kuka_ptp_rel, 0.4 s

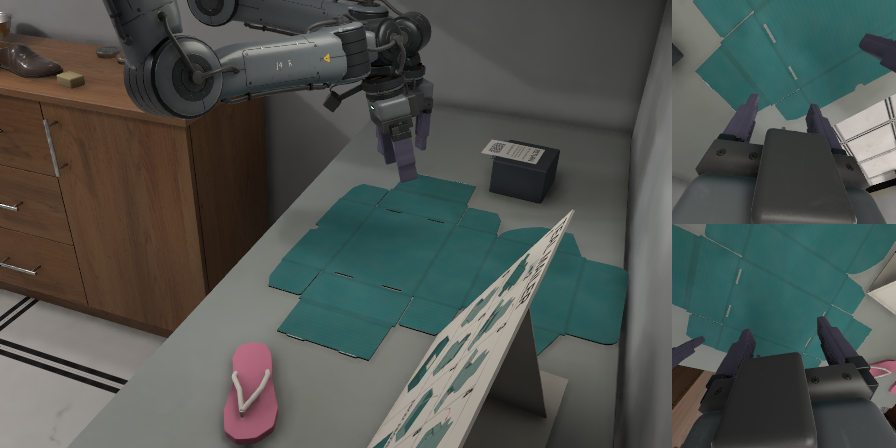R joints 13 6 -55 88 -7 -86 40, 396 26 167, 24 -6 -97, 36 -92 15, 90. L joints -8 -4 -2 96 -11 -87 -46, 386 180 133, 1 -8 -100, -85 -53 3, 70. Torso joints 640. Base. Camera 478 -994 670, -16 84 -52, 98 19 0

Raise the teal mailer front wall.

R: PTP_REL {A1 -0.91, A2 6.32, A3 -10.61, A4 1.60, A5 -6.62, A6 4.84, A7 -7.36}
L: PTP_REL {A1 12.84, A2 0.66, A3 -6.29, A4 -21.93, A5 -9.65, A6 9.17, A7 -11.99}
